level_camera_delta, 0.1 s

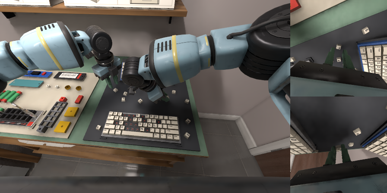R 92 377 298, 61 78 13, -21 0 98, 17. L -156 368 374, 0 100 1, 62 -1 78, 25. Base. Head 0 51. Camera 428, 0 78 62, 100 0 0

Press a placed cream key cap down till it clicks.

R501496500498500508496 L500500500
